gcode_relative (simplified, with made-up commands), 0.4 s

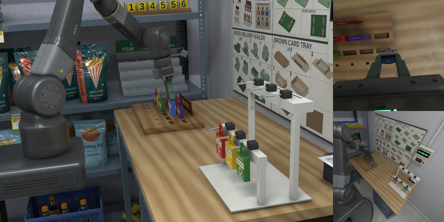R 515 247 144, 18 0 -98, 0 -100 0, 31. Base. Camera 200 -1248 504, 19 95 -27, 98 -21 -6

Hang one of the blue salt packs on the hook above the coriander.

G91 G1 X-2.5 Y-84.6 Z35.4 A0.0 B0.0 C0.0 S0.4
